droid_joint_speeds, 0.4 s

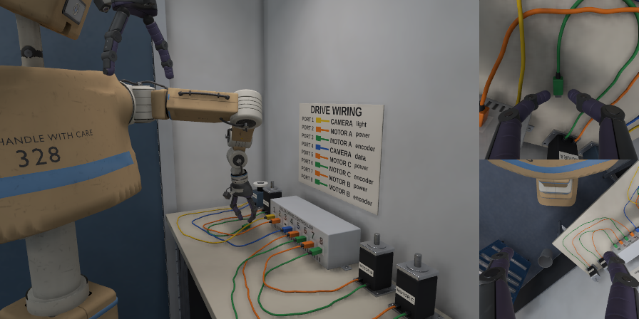R joints 152 -18 -128 52 69 105 -148, 266 41 1380, 5 0 -100, 0 100 0, 126, tips 0 -74 146, 0 74 147. L joints 89 27 121 103 54 -16 132, 169 624 891, 3 17 -98, -98 18 0, 24, tips 0 21 146, 0 -20 147. Torso joints 602. Base. Camera 701 -428 1329, -46 87 -18, 89 46 -2

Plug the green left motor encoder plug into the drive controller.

[0.00, 0.00, 0.00, 0.00, 0.00, 0.00, 0.00, 0.00, 0.000, 0.000, 0.000, 0.000, 0.000, 0.000, -0.15, 0.03, 0.16, -0.15, -0.09, -0.05, 0.06, 0.90, 0.000, -0.017, 0.000, 0.000, 0.017, -0.001, 0.000, 0.000, 0.000, 0.000]
